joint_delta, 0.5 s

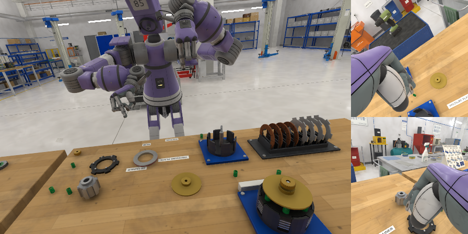R joints 96 40 -91 134 12 -115 139, 494 -131 190, 61 12 -78, 56 -76 32, 0, tips 21 44 80, 18 46 124, 6 44 74, -10 40 66. L joints 106 29 -48 101 55 -111 52, 539 106 356, 0 0 -100, -100 0 0, 0, tips 21 -44 80, 18 -48 125, 6 -44 75, -10 -40 66. Torso joints 469. Base. Camera 1115 47 440, -91 2 -41, 7 99 -9

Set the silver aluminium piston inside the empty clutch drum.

R477498476483469515515500t500501500i500501501m500500500r500500500 L477522477530503554527500t500500500i500500500m500500500r500500500 B500500500
